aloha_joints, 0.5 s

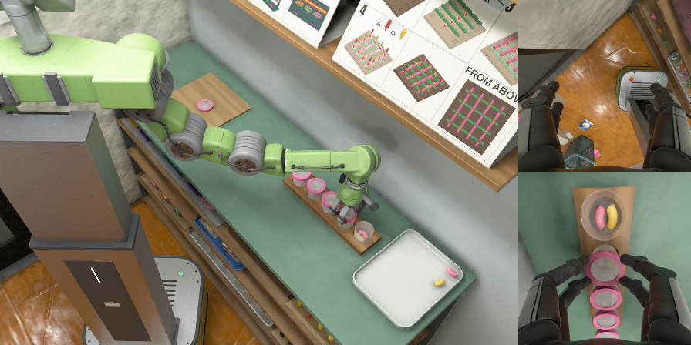R joints 96 28 35 37 137 126 -91, 29 -739 69, 3 3 -100, -65 76 0, 43, tips 19 -29 146, 18 30 146, -18 30 146, -18 -29 146. L joints 36 -34 55 94 67 -156 120, 316 368 67, 0 0 -100, 0 -100 0, 126, tips 18 74 147, 18 -74 147, -18 -74 147, -18 74 147. Torso joints 735. Base. Camera -843 -508 1333, 63 3 -78, 2 -100 -1
[0.631, -0.595, 0.969, 1.645, 1.161, -2.714, 2.101, 1.00, 0.018, 0.074, 0.147, 0.018, -0.074, 0.147, -0.018, -0.074, 0.147, -0.018, 0.074, 0.147, 1.680, 0.487, 0.606, 0.642, 2.393, 2.207, -1.588, 0.34, 0.019, -0.029, 0.146, 0.018, 0.030, 0.146, -0.018, 0.030, 0.146, -0.018, -0.029, 0.146, 0.735, 0.000, 0.000, 0.000]

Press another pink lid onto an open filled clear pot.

[0.625, -0.602, 0.974, 1.648, 1.161, -2.716, 2.107, 1.00, 0.018, 0.074, 0.147, 0.018, -0.074, 0.147, -0.018, -0.074, 0.147, -0.018, 0.074, 0.147, 1.670, 0.470, 0.573, 0.673, 2.410, 2.130, -1.536, 0.22, 0.018, -0.010, 0.140, 0.021, 0.002, 0.137, -0.015, 0.002, 0.137, -0.015, -0.003, 0.137, 0.735, 0.000, 0.000, 0.000]
